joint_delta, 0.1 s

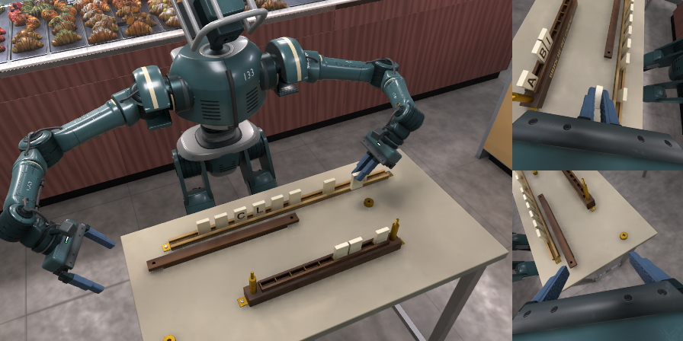R joints 67 77 -56 75 -59 87 -72, 473 -441 1036, 22 61 -76, 94 -34 0, 110. L joints 53 73 -48 104 -63 80 -65, 415 274 998, 0 -64 -77, -100 0 0, 11. Torso joints 398. Base. Camera 1137 -306 1834, -69 26 -67, 37 93 -3

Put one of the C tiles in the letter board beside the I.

R500500500500501500499500 L539407487481444503571489 B500500500
